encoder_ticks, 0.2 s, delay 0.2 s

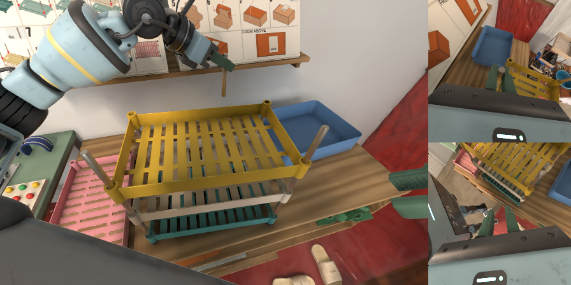R joints 99 48 -29 138 -65 96 20, 297 -146 458, 15 55 -82, 96 -27 0, 24. L joints 106 42 -63 97 -93 59 2, 604 105 439, 50 -65 -57, -79 -61 0, 11. Torso joints 455. Base. Head 15 46. Camera 161 22 622, 67 18 -72, 26 -97 0
3177,2595,1716,3616,1308,3144,2274,24,3249,2520,1330,3156,990,2714,2074,11,455,0,0,2048,2218,2570

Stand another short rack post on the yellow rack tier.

3178,2595,1716,3616,1308,3144,2275,24,3264,2425,1309,3101,944,2706,2110,0,455,0,0,2048,2217,2570
